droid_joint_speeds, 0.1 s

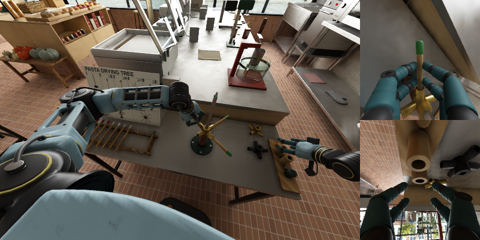R joints 97 77 -123 106 65 -22 -65, 556 -334 869, 65 23 -72, -34 94 0, 45, tips 18 -31 131, 19 31 131, -19 30 131, -19 -30 131. L joints 70 47 -76 119 -122 76 33, 495 101 927, 42 -19 -89, 69 -56 45, 6, tips 19 11 131, 19 -12 131, -19 -11 131, -19 11 131. Torso joints 678. Base. Camera 124 28 1372, 58 24 -78, 37 -93 0

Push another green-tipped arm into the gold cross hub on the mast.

[0.00, 0.00, 0.00, 0.00, 0.00, 0.00, 0.00, 0.60, 0.000, 0.000, 0.000, 0.000, 0.000, 0.000, 0.000, 0.000, 0.000, 0.000, 0.000, 0.000, 0.00, 0.00, 0.00, 0.00, 0.00, 0.00, 0.00, 0.90, 0.001, 0.017, 0.004, 0.000, -0.023, 0.001, 0.000, -0.033, 0.002, 0.000, 0.016, 0.002, 0.000, 0.000, 0.000, 0.00]
